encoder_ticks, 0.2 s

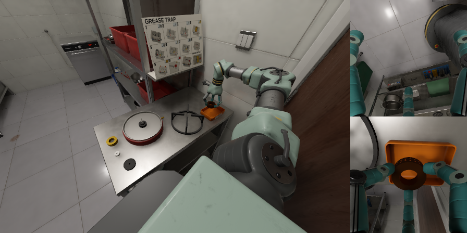R joints 114 89 -124 72 -115 96 -99, 333 -691 100, 0 1 -100, -61 -80 -1, 52, tips 0 -33 146, 30 17 146, -29 17 146. L joints 105 64 -85 116 -123 130 -83, 404 329 271, 0 0 -100, 0 -100 0, 142, tips 0 82 147, 71 -41 147, -71 -41 147. Torso joints 360. Base. Head -47 45. Camera 80 -61 598, 49 -52 -70, -73 -69 0
3346,3057,633,2865,739,3143,918,52,0,-33,146,30,17,146,-29,17,146,3246,2776,1080,3371,654,3527,1106,142,0,82,147,71,-41,147,-71,-41,147,360,0,0,2048,1518,2556

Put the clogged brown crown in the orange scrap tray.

3307,3055,619,2804,793,3082,958,37,0,-17,141,10,5,138,-10,6,139,3245,2777,1079,3370,654,3527,1105,142,0,82,147,71,-41,147,-71,-41,147,360,0,0,2048,1519,2556
